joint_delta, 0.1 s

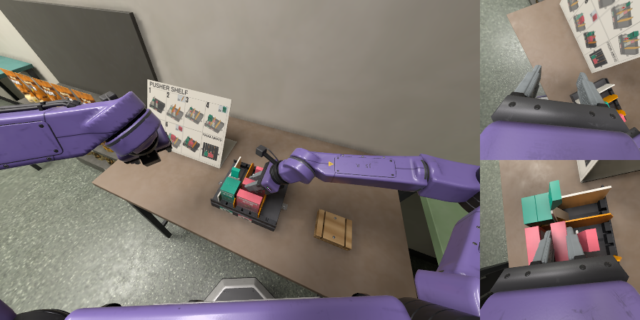R joints 103 55 68 127 71 45 -2, 446 -54 114, 27 56 -79, 90 -43 0, 27. L joints 149 52 58 132 59 107 66, 436 217 294, 50 28 -82, 50 -87 0, 70. Torso joints 761. Base. Head -2 50. Camera 126 -2 623, 64 -2 -77, -3 -100 0

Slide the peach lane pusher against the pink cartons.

R499501499498501499497515 L499499500499500500500500
